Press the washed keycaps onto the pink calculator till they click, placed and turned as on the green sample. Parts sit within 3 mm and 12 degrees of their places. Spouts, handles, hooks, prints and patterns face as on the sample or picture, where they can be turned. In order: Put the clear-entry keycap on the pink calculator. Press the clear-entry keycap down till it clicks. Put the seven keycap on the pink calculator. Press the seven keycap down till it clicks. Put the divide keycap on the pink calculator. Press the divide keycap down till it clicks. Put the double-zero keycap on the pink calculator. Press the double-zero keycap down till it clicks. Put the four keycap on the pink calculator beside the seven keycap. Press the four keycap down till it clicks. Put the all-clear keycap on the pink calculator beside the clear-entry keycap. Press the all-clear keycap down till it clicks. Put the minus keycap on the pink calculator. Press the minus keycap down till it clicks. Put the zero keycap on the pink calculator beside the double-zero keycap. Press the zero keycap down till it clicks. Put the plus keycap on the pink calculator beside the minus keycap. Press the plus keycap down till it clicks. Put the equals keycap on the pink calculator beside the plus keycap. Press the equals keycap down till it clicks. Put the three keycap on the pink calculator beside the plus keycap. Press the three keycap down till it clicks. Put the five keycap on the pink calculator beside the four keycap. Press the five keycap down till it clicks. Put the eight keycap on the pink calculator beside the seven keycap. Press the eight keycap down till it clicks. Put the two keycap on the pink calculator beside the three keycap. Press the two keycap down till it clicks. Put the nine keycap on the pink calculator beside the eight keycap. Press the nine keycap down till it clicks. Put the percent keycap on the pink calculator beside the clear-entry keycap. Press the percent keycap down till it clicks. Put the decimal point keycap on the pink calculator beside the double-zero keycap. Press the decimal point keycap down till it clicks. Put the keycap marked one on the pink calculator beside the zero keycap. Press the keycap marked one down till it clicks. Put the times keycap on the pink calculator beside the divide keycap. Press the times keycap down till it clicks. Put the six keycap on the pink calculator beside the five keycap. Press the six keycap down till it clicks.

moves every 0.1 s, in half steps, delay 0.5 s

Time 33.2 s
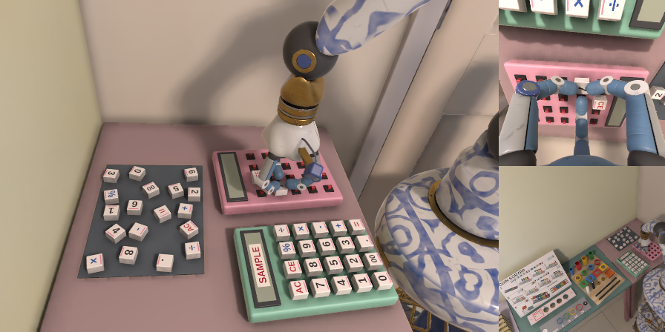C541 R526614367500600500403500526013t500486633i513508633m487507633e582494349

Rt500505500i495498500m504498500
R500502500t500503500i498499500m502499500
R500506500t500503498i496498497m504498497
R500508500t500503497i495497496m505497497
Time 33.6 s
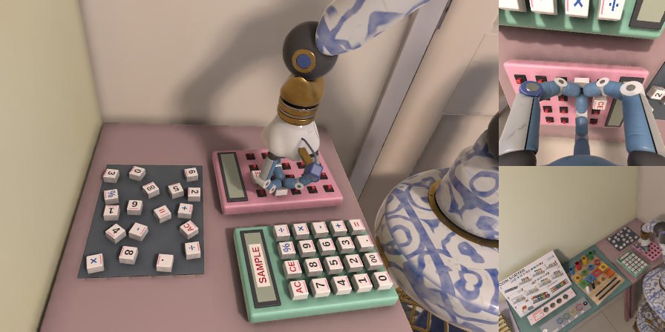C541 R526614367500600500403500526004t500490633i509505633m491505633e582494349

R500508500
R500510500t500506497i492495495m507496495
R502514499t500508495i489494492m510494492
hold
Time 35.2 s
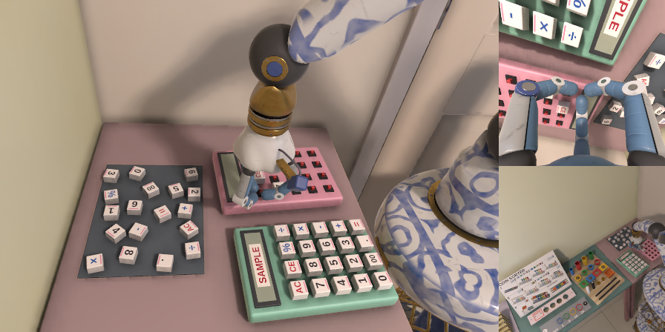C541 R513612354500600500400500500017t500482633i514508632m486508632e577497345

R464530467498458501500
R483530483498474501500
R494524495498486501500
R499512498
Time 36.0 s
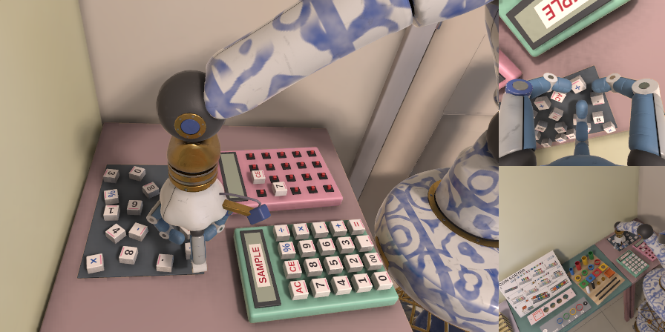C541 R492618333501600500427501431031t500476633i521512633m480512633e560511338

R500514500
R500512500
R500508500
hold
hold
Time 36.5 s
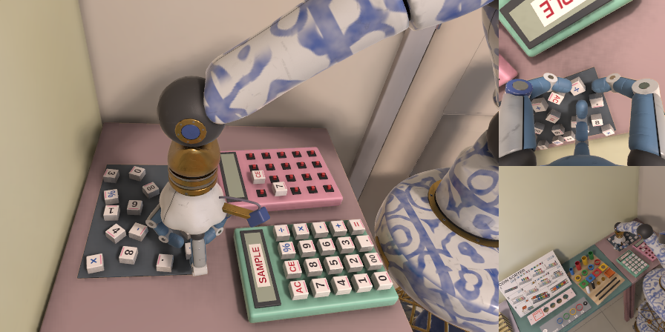C541 R491619332500600500428500430031t500476633i521512633m480512633e559511338

Rt500504500i497499500m503499500
Rt500506500i495498500m505497500
hold
Rt500504500i496497500m505497500
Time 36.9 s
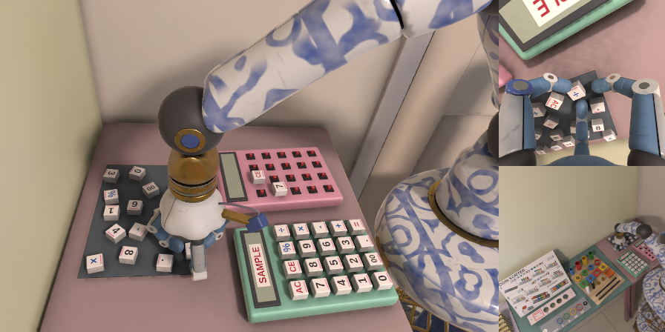C541 R491622332500600500428500430031t500476633i521512633m480512633e558512338

Rt500500499i499499499m502498498
Rt500501498m503498497
Ri500500499m502497497
hold
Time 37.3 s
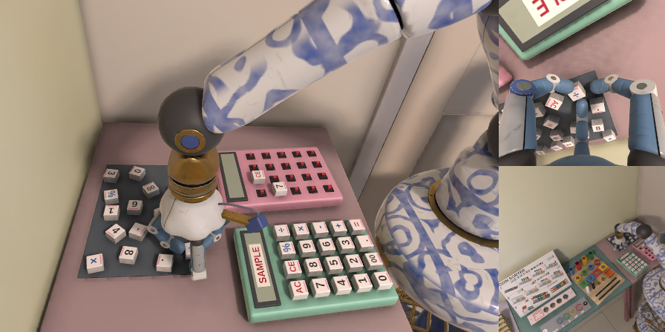C541 R491622332500600500428500430025t500480633i518510633m482511633e558512338

Rt500501499m501497499
hold
hold
R500496500
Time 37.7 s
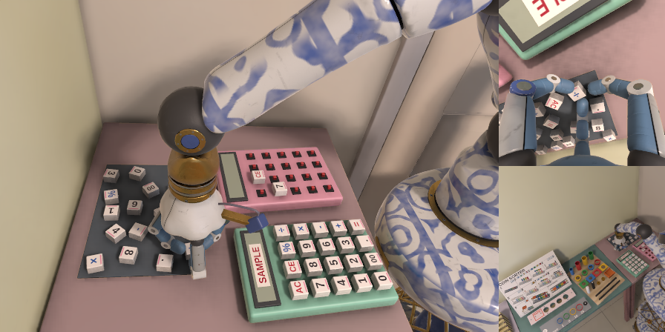C541 R491622332500600500428500430022t500480633i516509632m484511633e558512338

R500490500
R500474500
R502456503
R511446522e527474507
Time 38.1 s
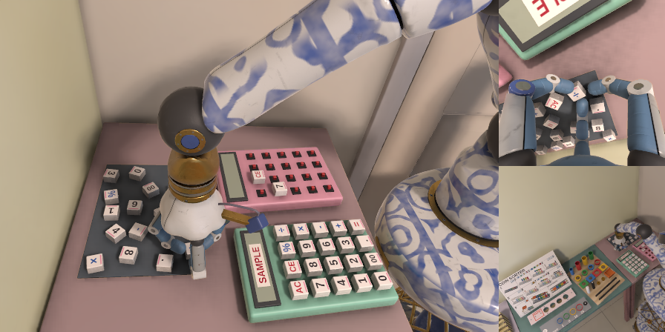C541 R491622332500600500428500430023t500479633i516509632m483510633e558512338

R519446543500502500500
R528466566
R535486586500504500500
R538498593
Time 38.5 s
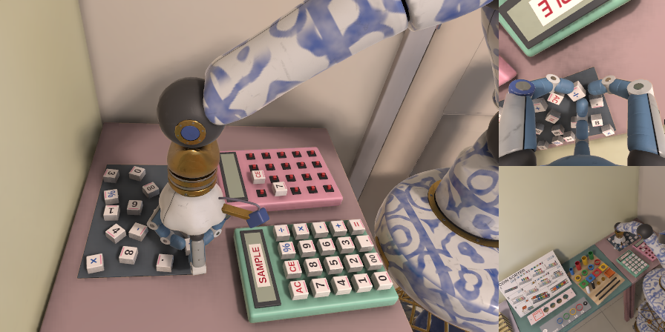C541 R491618332500600500428500430023t500479633i516509632m483510633e559511338

R539500595502504499500
R539500595
R540500592500504497500
R538500591
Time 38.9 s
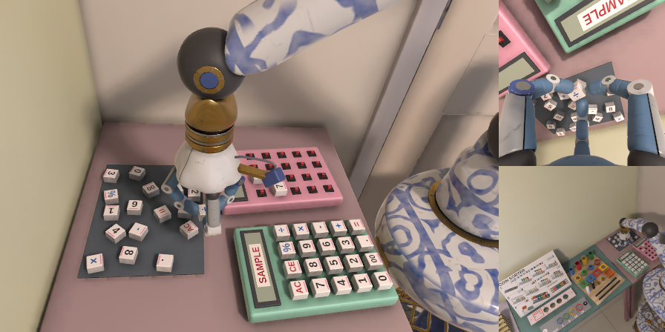C541 R496609344500600500427500431023t500479633i516509632m483510633e565505343

R536500587500502500500
R531500574500504500500
R525504558
R515508538502502499500
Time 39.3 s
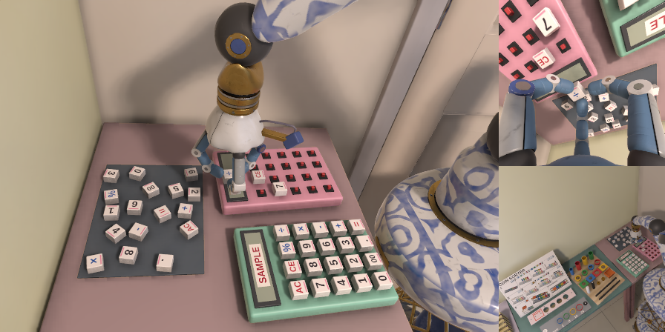C541 R504609365500600500426500433023t500479633i516509632m483510633e570500351

R509508523
R503504510
R501502504
R500500500
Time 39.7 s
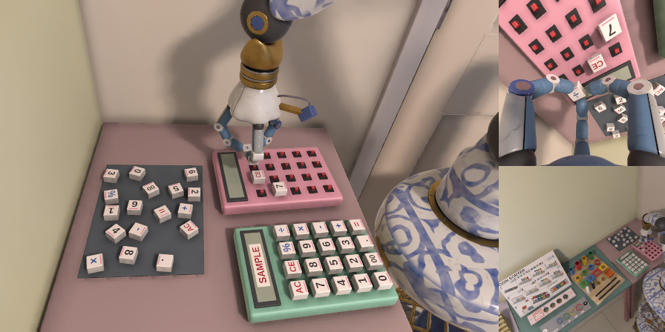C541 R512609383500600499424500435023t500479633i516509632m483510633e573498359

hold
hold
hold
R500512500500502500500
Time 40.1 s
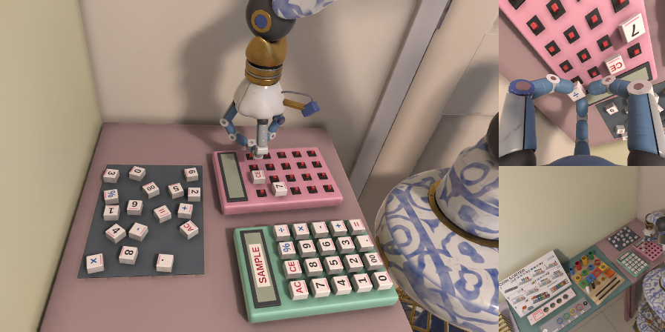C541 R513611387500600500423500436023t500479633i516509632m483510633e572498361

R502522499500504500500
R500520497500504500500
R500512500
R500506500
R500504500
hold
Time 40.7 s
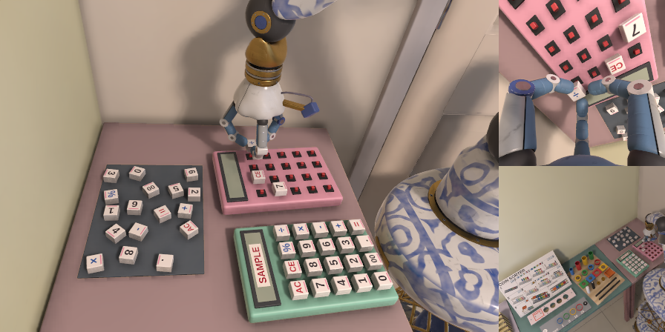C541 R513612387500600500423500436023t500479633i516509632m483510633e571499361

hold
hold
Rm500499500
Rt500499500m501500500
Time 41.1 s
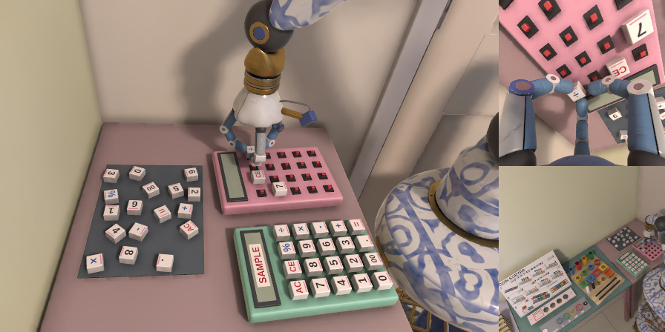C541 R513615387500600500422500437023t500479633i516509632m483510633e570500361

Ri501501500m499501500
Rt500498500i502501500m498501500
Ri503502500m497501500
Ri503502501
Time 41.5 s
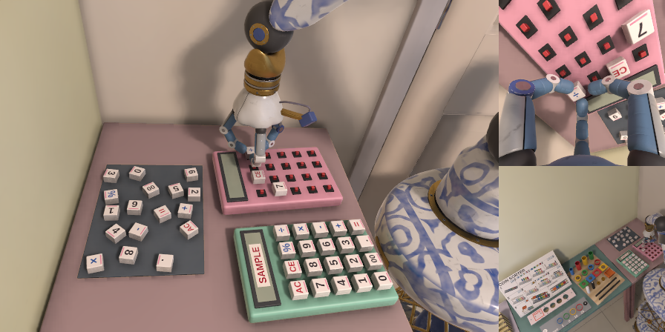C541 R513615387500600500422500437023t500479633i516509632m483510633e570500361

R500496500
R500490500
R499490506t500506500i495497500m505497500
R499496516i491495500m509495500
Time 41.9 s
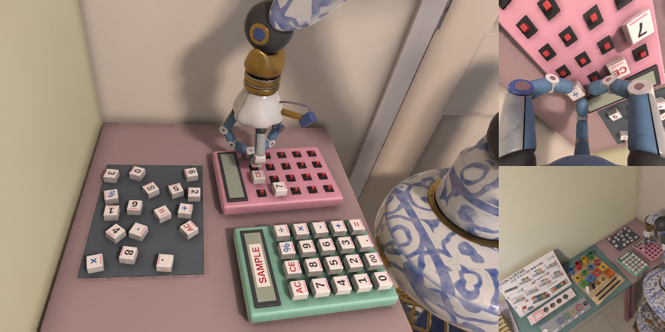C541 R513615387500600500422500437025t500478633i516509632m483511633e570500361

R497500517i496497500m505497500
R499500508t500504500i496497500m505497500
Rt500503500i497498500
Rt500504500
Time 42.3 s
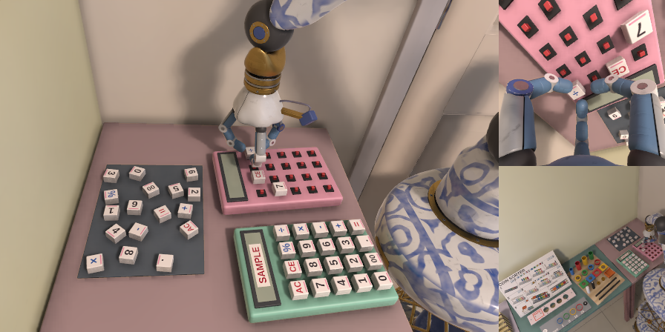C541 R513614387500600500422500437029t500477633i519511632m481511633e570499361

Rt500504500i495498500m505497500
Rt500505500i495498500
R500500500t500505500i495497500m505497499
Rt500505500i495497500m505497499
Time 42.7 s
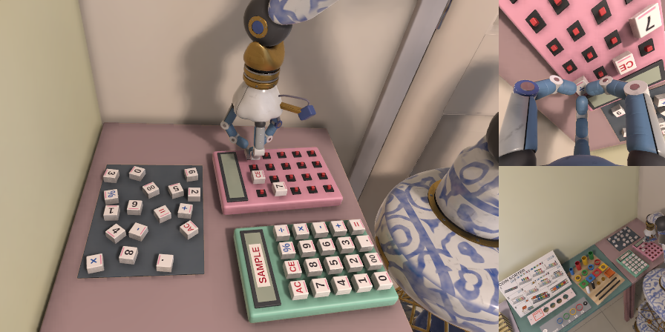C541 R513614390500600500422500437015t500483633i513507633m487508633e570500362

Rt500505500
Rt500501499i498499498m502499498
R500502500t500503497i495497496m505497496
R500506500t500503497
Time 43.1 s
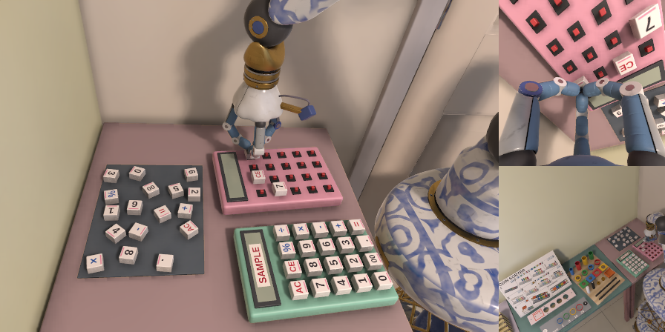C541 R513614390500600500422500437004t500489633i508505633m491505633e570500362

R500508500
R500508500
R500510500
R501514502
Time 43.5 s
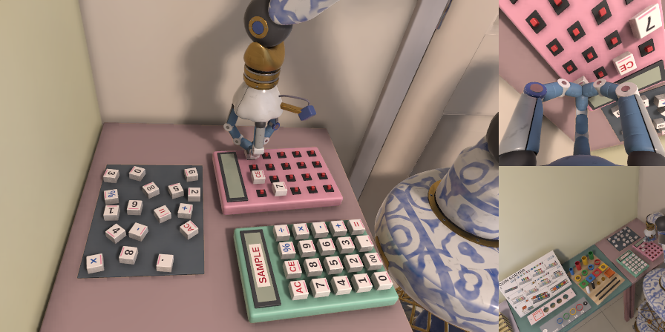C541 R513614390500600500422500437000t500492633i506504634m493504634e570500362

R501514502t500503499
Rt500505497i491496495m508496495
Rt500508496i488494493m511494493
Rm512494493
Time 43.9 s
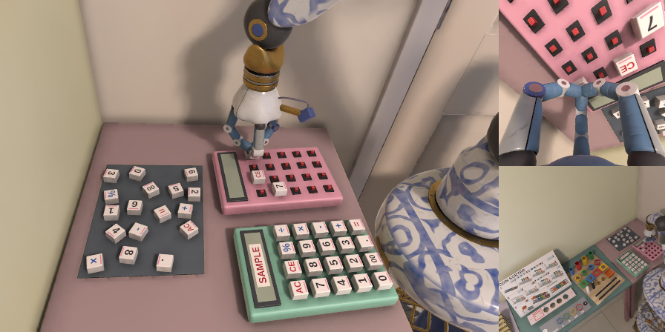C541 R513615389500600500422500437000t500492632i506503633m493503633e569500362

hold
R497502500
R491484494i488494492
R470476482500494500500t500505496i490496493m509496493
R444482467500482500500t500496498i500501496m500501496e477514482
R423494455500474500500t500487499i510507498m490507498
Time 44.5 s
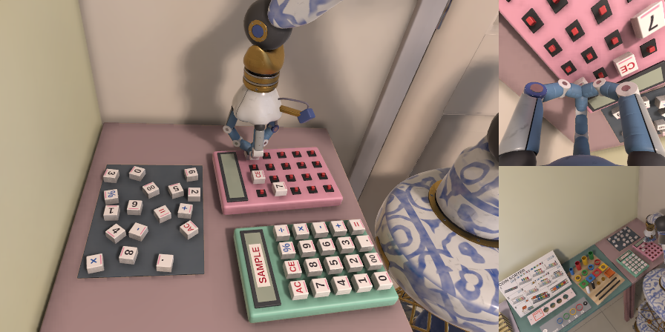C541 R513615389500600500422500437000t500493632i507503633m493503633e569500362

R415500450500474500500t500484501i514509499m486509499
R415500450500474500500t500488501
R414500449498472501500m493504501
R414502449500472503500
